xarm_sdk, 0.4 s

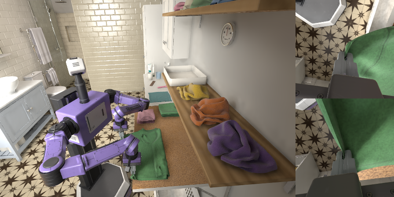R 496 -191 887, -2 -1 -100, 90 43 -2, 3. L 302 17 899, 0 0 -100, 90 43 0, 3. Base. Camera 808 -669 1647, -35 81 -47, 93 38 -3
right.set_servo_cartesian([496.0, -191.4, 886.9, -178.7, 0.1, 115.6])
right.set_gripper_position(31)
left.set_servo_cartesian([301.8, 17.0, 898.8, -179.9, 0.0, 115.7])
left.set_gripper_position(31)
base.move(0.0, 0.0, 0.0)

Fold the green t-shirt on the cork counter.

right.set_servo_cartesian([501.2, -188.6, 894.9, -173.3, 0.4, 115.7])
right.set_gripper_position(55)
left.set_servo_cartesian([318.3, 25.4, 935.9, -177.9, -0.4, 115.6])
left.set_gripper_position(52)
base.move(-0.1, 0.0, 0.0)
